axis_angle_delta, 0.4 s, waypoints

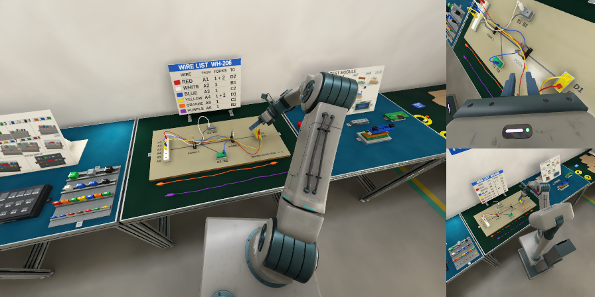R 632 11 1001, -3 64 -77, 80 -44 -40, 22. Base. Camera -1 152 1604, 62 2 -78, 3 -100 0

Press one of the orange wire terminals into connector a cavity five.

position: -5.3 8.3 -0.2; rotation: -0.07 0.71 -0.71 26.1
base: 0.0 0.0 0.0
